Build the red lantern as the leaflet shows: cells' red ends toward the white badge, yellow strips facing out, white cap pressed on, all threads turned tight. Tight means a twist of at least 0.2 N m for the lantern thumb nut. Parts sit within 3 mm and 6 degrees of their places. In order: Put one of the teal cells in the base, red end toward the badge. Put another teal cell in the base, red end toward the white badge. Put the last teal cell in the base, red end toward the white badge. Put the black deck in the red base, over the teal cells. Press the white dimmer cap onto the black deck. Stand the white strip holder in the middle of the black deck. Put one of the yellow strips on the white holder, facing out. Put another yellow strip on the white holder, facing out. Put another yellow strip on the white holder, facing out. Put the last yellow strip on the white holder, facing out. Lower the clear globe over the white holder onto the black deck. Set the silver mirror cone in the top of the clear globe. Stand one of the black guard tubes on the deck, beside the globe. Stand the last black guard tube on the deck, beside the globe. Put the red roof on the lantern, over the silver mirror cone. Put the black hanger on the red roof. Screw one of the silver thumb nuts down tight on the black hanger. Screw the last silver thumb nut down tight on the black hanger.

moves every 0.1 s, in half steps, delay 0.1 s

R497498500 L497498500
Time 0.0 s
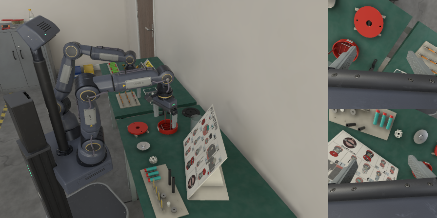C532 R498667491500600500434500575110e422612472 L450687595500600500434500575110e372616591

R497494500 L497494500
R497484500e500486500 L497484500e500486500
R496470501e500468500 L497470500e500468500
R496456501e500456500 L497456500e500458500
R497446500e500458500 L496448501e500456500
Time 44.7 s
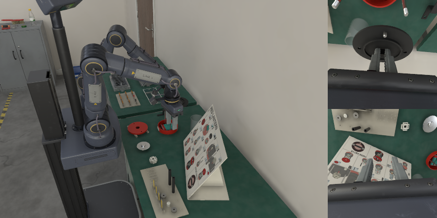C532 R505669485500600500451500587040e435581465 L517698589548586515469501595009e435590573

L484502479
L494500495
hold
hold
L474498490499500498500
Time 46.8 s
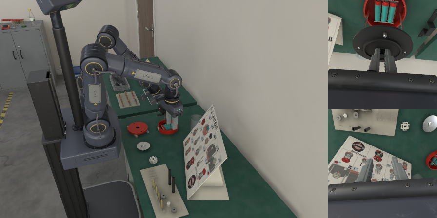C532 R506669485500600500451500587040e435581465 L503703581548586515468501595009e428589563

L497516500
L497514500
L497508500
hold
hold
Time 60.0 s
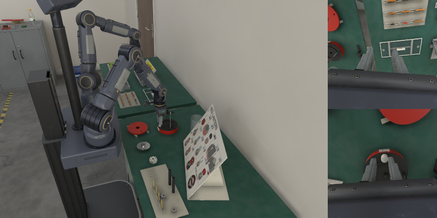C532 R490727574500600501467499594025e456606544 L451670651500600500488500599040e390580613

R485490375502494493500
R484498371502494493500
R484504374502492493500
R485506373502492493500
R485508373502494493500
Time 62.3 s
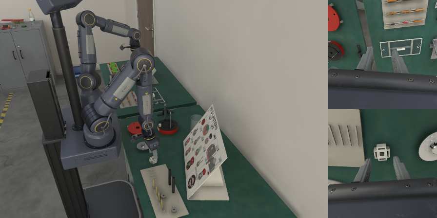C532 R482733507512599506455500589047e475597502 L451670651500600500488500599040e390580613

R497544500
R499528498
R499516498
hold
hold
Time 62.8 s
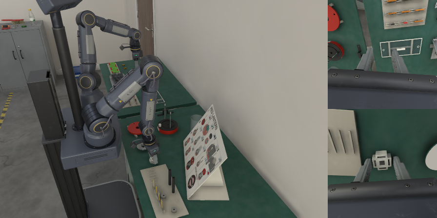C532 R482742507512599506455500589047e483606505 L451670651500600500488500599040e390580613

R499498498500500500494
hold
R499498498500500500494
hold
R497500500500500500494
R497500500500500500494
R497500500500500500494
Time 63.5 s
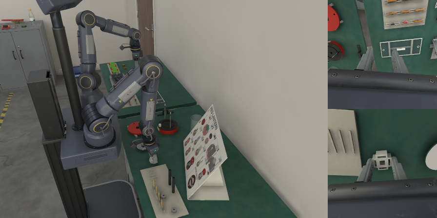C532 R482742507512599506455500589038e483606505 L451670651500600500488500599040e390580613

R499500498
R499500498500500500494
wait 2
R499478511500494500500
R500454530500484500500
R503444563498466501500
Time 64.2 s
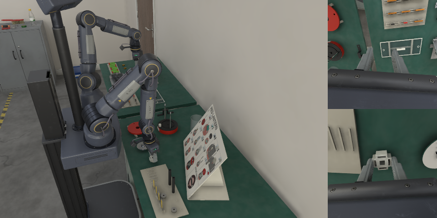C532 R482739509512599507452500588037e481604505 L452670651500600500488500599040e390580613

R505446595497450502500
R505452612497442502500
R504456620498438501500
R506460619500438503500
R507460621501436502500
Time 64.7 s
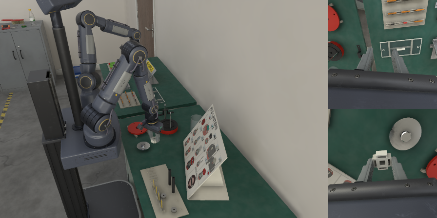C532 R483726536506599508417501555037e465593514 L451670651500600500488500599040e390580613

R509460617501438502500
R513462616503438500500
R521462615503438500500
R531462612504438502500
R555472594506444501500
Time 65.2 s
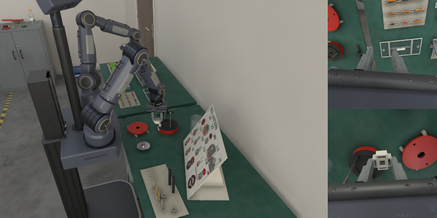C532 R487716568499599511400499500037e467595517 L451670651500600500488500599040e390580613

R575492571504452499500
R565538538504468499500
R543576517504484499500
R521578504503494498500
R506554498
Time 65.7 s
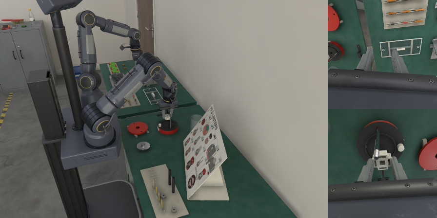C532 R502724582495599513405499469037e480610522 L452670651500600500488500599040e390580613

R499526496
R498508497500500500500
hold
hold
hold
R498504497
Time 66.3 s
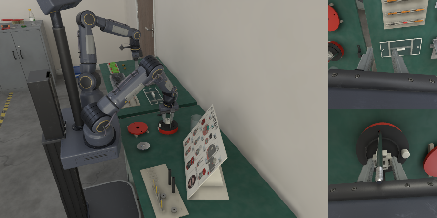C532 R502729581496599513405500468037e482614524 L451670651500600500488500599040e390580613

R498508497
R498510497
R499508498
R499506498e497504510
hold
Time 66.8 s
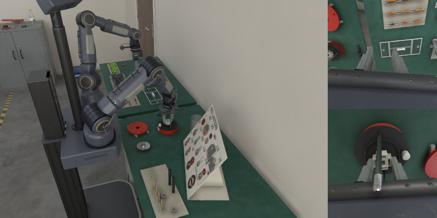C532 R502731581496599513405500468037e483615525 L451670651500600500488500599040e390580613

hold
hold
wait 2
R499506498
R499514498
R498512497
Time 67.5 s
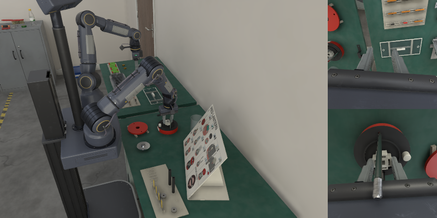C532 R502732581495599513405500468037e482616526 L451670651500600500488500599040e390580613

hold
hold
R499500498500500500510
hold
hold
hold
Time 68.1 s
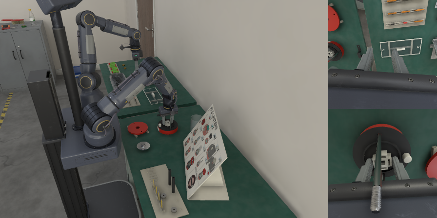C532 R502734581496599513405500468047e483617527 L451670651500600500488500599040e390580613

R499482498
R499452498
R495416496
R491386492
R473382478498500501494
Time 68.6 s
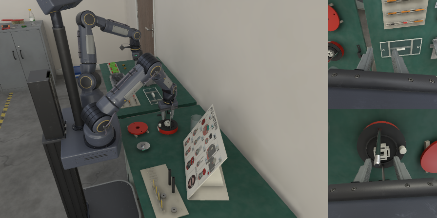C532 R502721581496599513405500468047e480611523 L451670651500600500488500599040e390580613

R448394462
R435434432497500500494
R436476400496500498500
R452506378494500499494
R468514366
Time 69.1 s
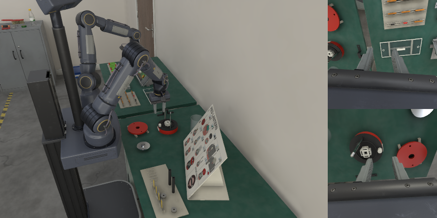C532 R488703564497599511405500468035e468592507 L451670651500600500488500599040e390580613

R481512363496500501494
R487512359494500499500
R491512363496500498494
R494514361496502498500
R495514362494500499494
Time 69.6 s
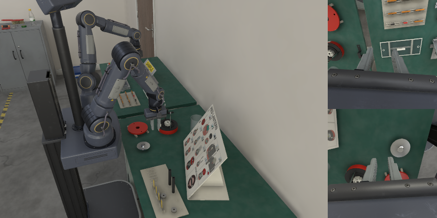C532 R485707528498600508405500469023e461586486 L451670651500600500488500599040e390580613

R497512361494500499500
R496512364494500499497
R496512360494500499500
R497514361494500499500
R498514363494500499500
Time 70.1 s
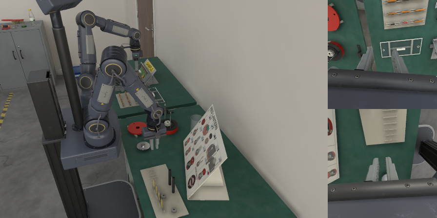C532 R484711491498600504405500469014e452585469 L451670651500600500488500599040e390580613

R498518366496500498500
R497522371495500496500
R498526396
R499528430
R500522464497500500500
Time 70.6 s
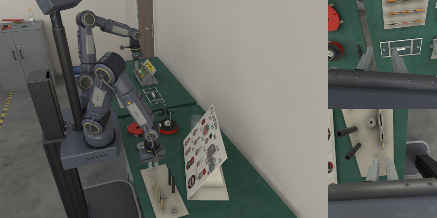C532 R484717460500600501405500469014e450587460 L451670651500600500488500599040e391580613

R499510488
R499500498
hold
hold
hold
R500518500
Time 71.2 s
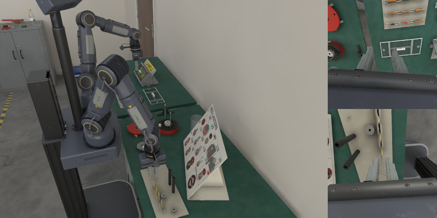C532 R484719457500600500405500469014e452589459 L451670651500600500488500599040e390580613

R503536500
R502542499
R500538500
R498530501
R497520500
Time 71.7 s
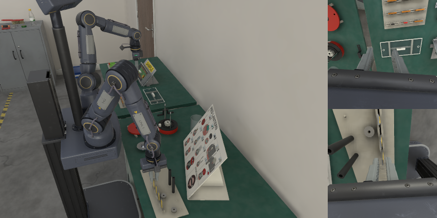C532 R485727457500600500405500469014e461594457 L452670651500600500488500599040e391580613

R497510500
hold
hold
R498498501500500500494
hold
R499500498
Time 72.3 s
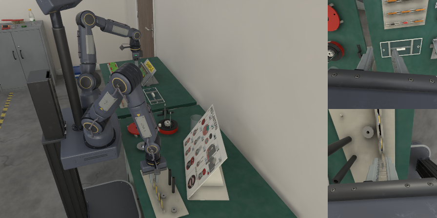C532 R485730457500600500405500469014e464596457 L451670651500600500488500599040e390580613

R499500498
R498498501499500498497
R498498501
hold
hold
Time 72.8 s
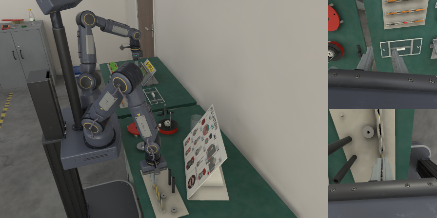C532 R485730457500600499405500469002e464596458 L452670651500600500488500599040e390580613

R498470501500500500497
R497442510
R492430549
R488436590
R487456614
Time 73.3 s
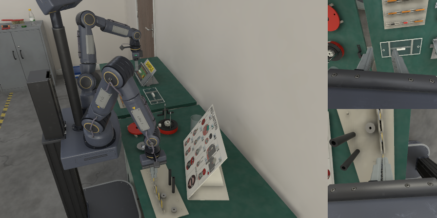C532 R484719464500600499405500469001e452587463 L451670651500600500488500599040e390580613

R485476622
R485488625
R486494632e526496563
R492498630e532500574
R497498631e533504578
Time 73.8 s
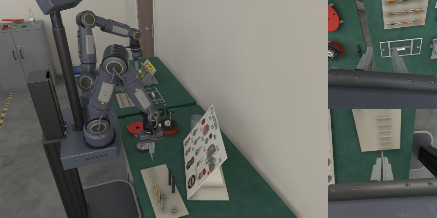C532 R481714494500600499405500469001e454584474 L452670651500600500488500599040e391580613

R506498632e534508580
R510498628e531512580
R518498628e529518581
R525498627
R533498626
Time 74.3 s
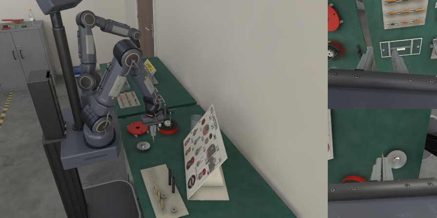C532 R483713529500600499405500469001e461587496 L451670651500600500488500599040e390580613

R541498625
R544498623
R545500621
R542506614
R538512602
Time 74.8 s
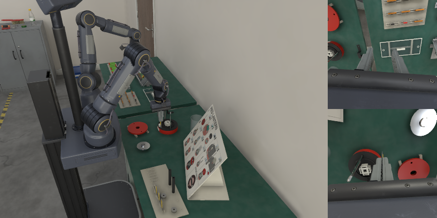C532 R493713562500600499405500469001e469596516 L451670651500600500488500599040e390580613

R528518569
R517520542
R508514517
hold
hold
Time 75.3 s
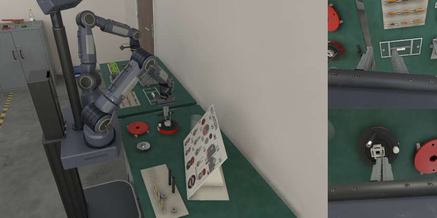C532 R500717580500600499405500469001e473606528 L451670651500600500488500599040e390580613

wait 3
R499498496
hold
hold
R498498497
hold
hold
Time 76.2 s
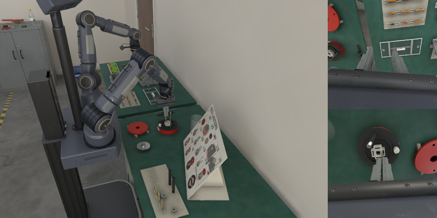C532 R500717579500600499405500469001e473606528 L451670651500600500488500599040e390580613

R496502498
R496506498
R496508498
R498508497
hold
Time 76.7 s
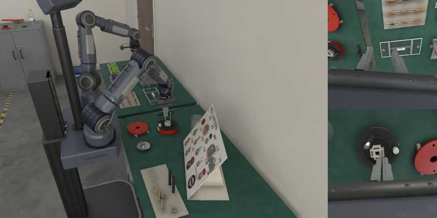C532 R499719579500600499405500469001e473607528 L451670651500600500488500599040e390580613

hold
R499498498
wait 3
R499506498
R499512498
R500512497
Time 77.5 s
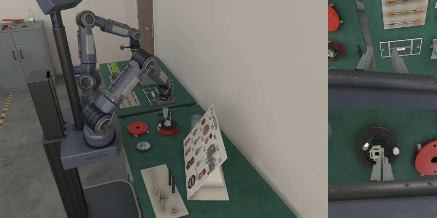C532 R499720580500600499405500469001e473607529 L451670651500600500488500599040e390580613

R500510497
R498506497
hold
R499498498
hold
R499500498500498500513
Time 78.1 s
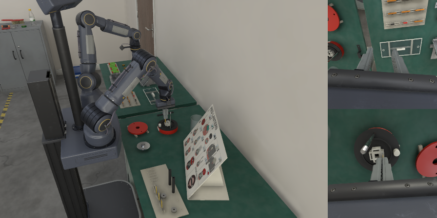C532 R499722579500600499405500469001e474608530 L451670651500600500488500599040e390580613

hold
hold
hold
R499494498
R498470497
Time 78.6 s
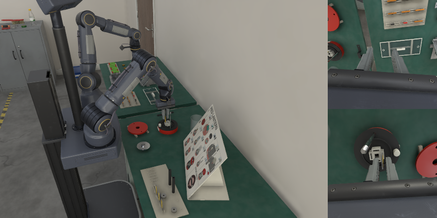C532 R499722579500600499405500468014e474609530 L451670651500600500488500599040e390580613

R493446490
R463444465
R434462434
R432480406
R448494386
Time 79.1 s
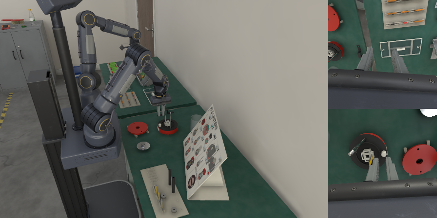C532 R490712570500600499405500468014e468599522 L451670651500600500488500599040e390580613

R467502374
R481502373
R492502368
R497502371
R500502372500502500500
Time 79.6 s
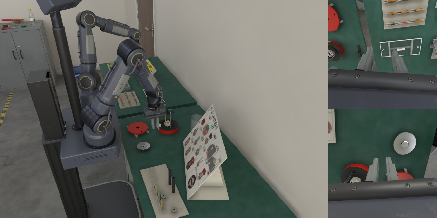C532 R484712537500600500405500468014e463589502 L451670651500600500488500599040e390580613

R502500372
R503500369
R503502369
R503502369
R502502375
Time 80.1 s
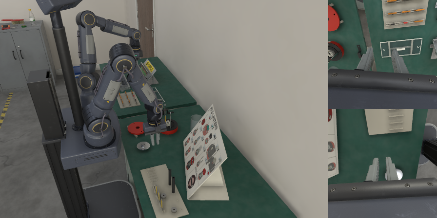C532 R485713503500600500405500469014e458585479 L451670651500600500488500599040e390580613

R501502370
R503502369
R505502372
R505504375
R503510379
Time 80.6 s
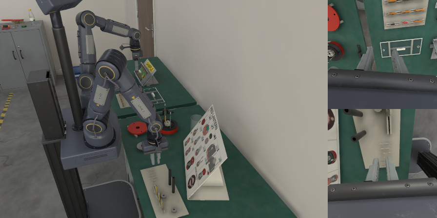C532 R487714465500600500405500469014e450586462 L451670651500600500488500599040e391580613

R501516393
R501520423
R500522454
R499514483
hold
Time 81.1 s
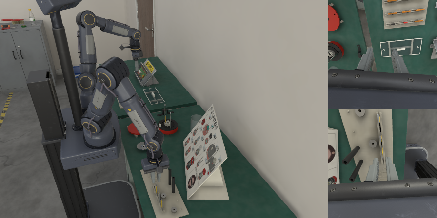C532 R487719447500600500405500469014e452590456 L452670651500600500488500599040e391580613

hold
hold
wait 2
R498498501
R497498502
hold
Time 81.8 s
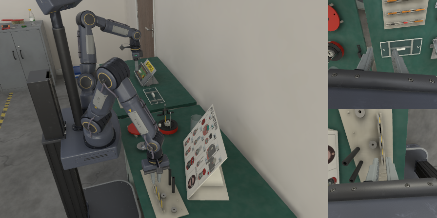C532 R488719448500600500405500469014e453590456 L452670651500600500488500599040e391580613

hold
hold
R500516500e521510501
R500534500501498502500
R500544500
R499542498
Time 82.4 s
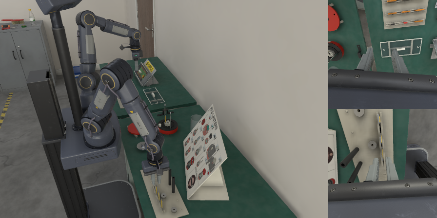C532 R488724448499600500405499468014e459594455 L452670651500600500488500599040e391580613

R497530500
R497520500
R498510501
hold
hold
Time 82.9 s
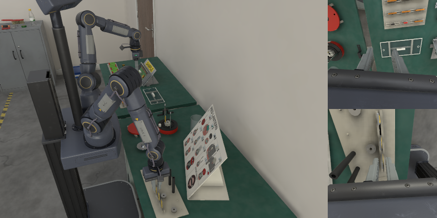C532 R488730448499600500405499468014e463597454 L451670651500600500488500599040e390580613

R499498498500500500494
hold
hold
R498498501
hold
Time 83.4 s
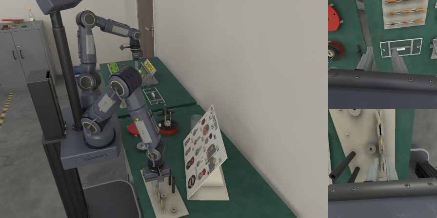C532 R488730448499600500405499468007e463597454 L452670651500600500488500599040e390580613

R497498500499500498497
hold
R498498501500500500497
hold
hold
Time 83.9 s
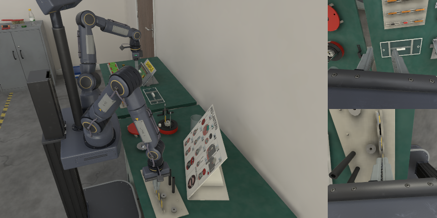C532 R488730448500600500405500468001e463597454 L451670651500600500488500599040e390580613

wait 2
R499472498
R501440504500502500500
R508414527502510499500
R519408554500518500500
R529426581500528500500
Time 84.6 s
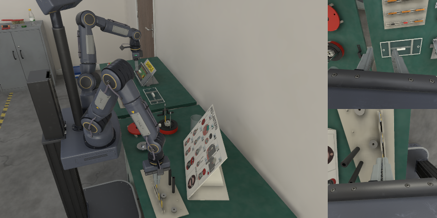C532 R489719450500600500404500471001e454590457 L451670651500600500488500599040e390580613

R539448604500534500500
R544472613501538502500
R545484617501540502500
R544494620500542500500
R543498618500542500500
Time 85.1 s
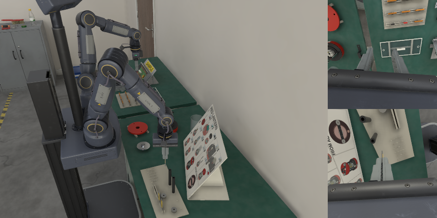C532 R499707477499600500400499502001e453586467 L452670651500600500488500599040e391580613

R545498617502540499500
R545498617502540499500
R545498617502542499500
R545498617502542499500
R545498617503540500500e534524587
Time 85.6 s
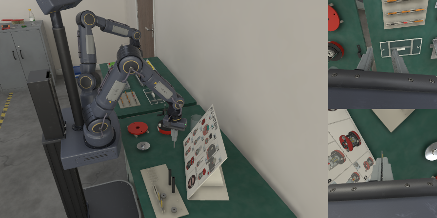C532 R511706509500600500408500539001e465589484 L451670651500600500488500599040e390580613

R544498620501540502500e531528590
R543496621500540500500
R538496622502542499500
R529498619502542499500
R517498623500542500500
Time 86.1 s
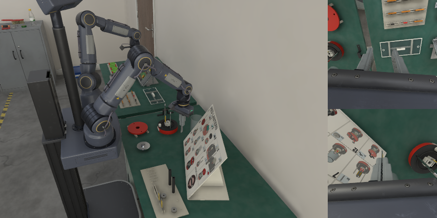C532 R523706541499600500429499570001e473597508 L452670651500600500488500599040e390580613

R494498623500540500500
R471498616502538499500
R438500600502532499500
R413506584502524499500
R410524564502518499500
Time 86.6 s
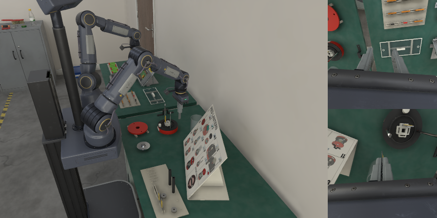C532 R518706573499600500458500591001e469604529 L451670651500600500488500599040e390580613

R423542547500514500500
R452548527500508500500
R479542511
R493522500
R498508497
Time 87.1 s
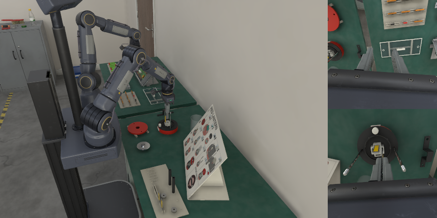C532 R502716584500600500468500595001e462606539 L451670651500600500488500599040e390580613

hold
hold
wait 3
R499496496
hold
R499498496
